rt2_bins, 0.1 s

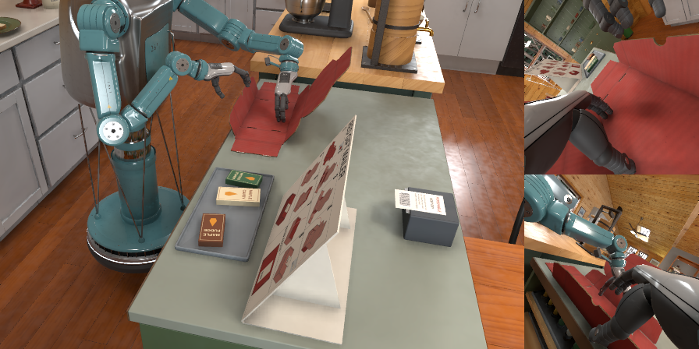R 417 -37 98, 32 39 -86, 81 37 46, 76, tips 15 1 124, 21 92 125, 4 93 125. L 583 0 16, 11 -1 -99, 1 100 -1, 86, tips 14 5 124, 21 -96 124, 4 -96 125. Base. Camera 795 -1454 739, -15 82 -56, 98 21 4

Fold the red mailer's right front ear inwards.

0 128 118 126 142 142 113 53 128 128 128 128 128 128 128 128 128 126 134 130 128 128 128 55 128 122 128 128 132 128 128 129 128 128 128 128
